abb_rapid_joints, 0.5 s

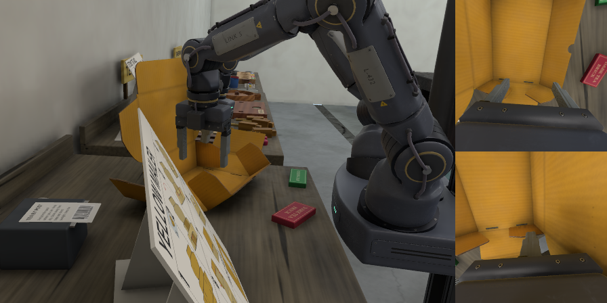R joints -9 41 19 87 -43 61 -31, 533 -71 90, 17 -3 -98, 96 -22 17, 0. L joints 6 32 24 92 -30 66 -74, 485 155 109, -1 -8 -100, -98 22 -1, 90. Torso joints 415. Base. Camera 284 1014 394, 16 -94 -29, -98 -18 5
T_ROB_R: MoveAbsJ [-9.2,41.5,18.8,87.1,-43.0,60.5,-31.0], vmax, fine, tool0;
T_ROB_R: g_MoveTo 0.0;
T_ROB_L: MoveAbsJ [6.3,31.6,23.5,92.3,-29.9,66.2,-73.8], vmax, fine, tool0;
T_ROB_L: g_MoveTo 89.9;
Set_torso [415.4];
Set_base [0.0,0.0,0.0];

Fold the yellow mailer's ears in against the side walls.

T_ROB_R: MoveAbsJ [-9.1,41.7,18.8,87.1,-42.9,60.6,-31.0], vmax, fine, tool0;
T_ROB_L: MoveAbsJ [7.6,28.1,22.1,92.9,-32.2,68.7,-76.2], vmax, fine, tool0;
